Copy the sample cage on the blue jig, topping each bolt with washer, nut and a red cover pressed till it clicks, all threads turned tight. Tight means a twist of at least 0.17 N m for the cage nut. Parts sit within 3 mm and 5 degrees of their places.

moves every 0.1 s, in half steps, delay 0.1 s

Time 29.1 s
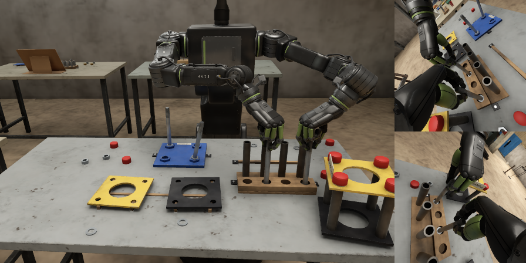C523 R551598458500600499573499431007t515534624i524556626m506557626r490540561l479540555e469554516 L580598455499600500600501494008t517464624i523441625m506444626r490460562l479461556e625557521

Rt501515495r500501497l500501498 L496496502
Lr500499497l500500498
hold
Rm500491496r500501498l500501498 Lr500499497l500499498
hold
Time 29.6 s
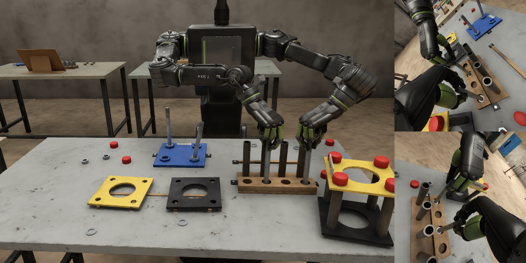C523 R551598458500600499573499431007t515534624i524556626m506557626r490541557l478541552e468554516 L579598455499600500600501494008t516464624i523441624m505444626r490459558l479460553e625557521

hold
Rr499502499 Lt498488496r500499499l500499499
hold
hold
Lt498488496i500504499m500508496r499499499l500499499
hold
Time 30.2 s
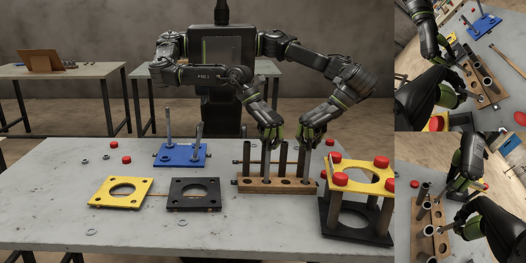C523 R551598458500600499573499431007t515534624i524556626m506557626r490543555l478542551e468554516 L579598455499600500600501494008t516464624i523441624m505444626r490458556l478458551e625557521

hold
R499474504 L498474502
R497452504 L498450502
R491436507500496500500m499490495 L495428505t497487496i499504499r500499500e499464492
R475438513500492500500t502517495 L491416509
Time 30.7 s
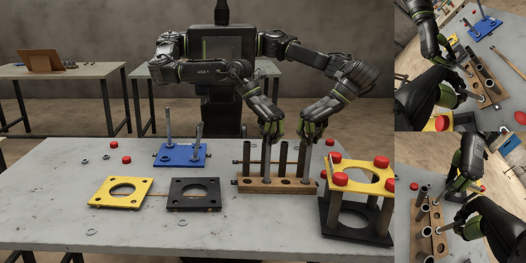C523 R550591458500600499573499432007t515534624i524556626m506557626r490543555l478542551e468550516 L579590455499600500600501494008t516464624i524441625m506443626r490457556l478458551e625553520

R447448527500486500500t502518494i498492497m499489494e448478502 L476406517t498485494i499505498m500510495
R420464540500480500500t502520493i498491497m499488494e419488510 L457406523t499483494i499506498m500511495
R405476546500476500500 L437412532t499482493
R401484548500478500500i498491496 L426424539
R403490548502480500500i498490496 L421440548m499512494
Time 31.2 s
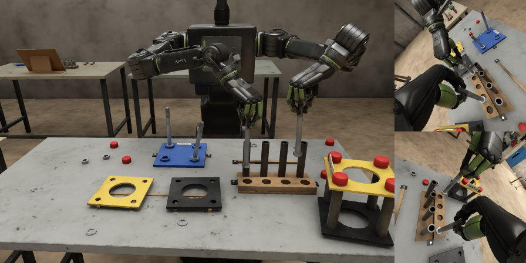C523 R530582467500600499584499445006t515535625i523556626m505556625r490543555l478542551e446548520 L567567461500600500600500494007t516464624i524441625m506443626r490457556l478458551e624545518

R403490548502480500500 L420452554
R405494550500478500500 L419464558
R404496552500478500500e419506548 L417474565e483492492
R404502556502478500500 L420488570500502500500e489494493
R408504558502478500500 L425500576
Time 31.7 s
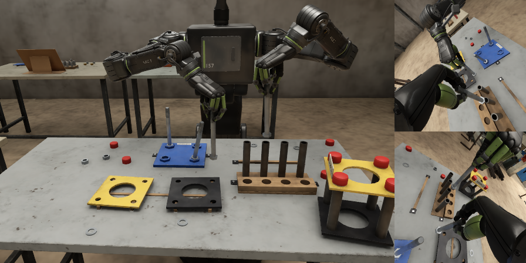C523 R505582480500600499593499462006t515535624i524556626m505556625r490543555l478542551e423551532 L546560477500600500600500494007t515464624i524442625m505443626r490457556l478458551e621543516

R411510561502476500500 L429514581
R413510561500472500500 L435522580
R413514563500468500500e446506565 L441532578
R415516565502466500500t500519493e451502564 L441538578
R417520565502462500500e459502561 L441540578
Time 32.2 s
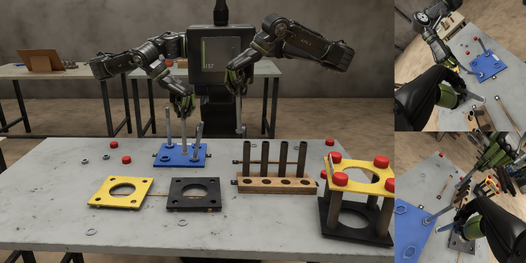C523 R481585496501600499599499488006t515535624i524556626m505556625r490543555l478542551e407553550 L528567498501600500600499493007t515464624i524442625m505443626r490457556l478458551e618546515

R419522562500460500500 L439542578
R432526553500464500500 L439542576500502502500
R451526540502470500500 L438542572
R475516523502482502500 L440542572t498484494
L440544572
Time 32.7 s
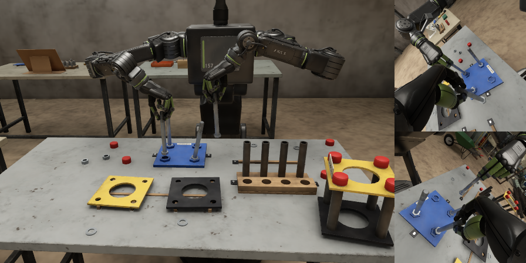C523 R465592508501600500599499516006t515535624i524556626m505556625r490543555l478542551e400555561 L510580517500600500600500492007t515464624i524442625m505443626r490457556l478458551e607552510

L440544570
R504496501500500500500 L440544570498500500500
L449540559
L461532547
L481516527
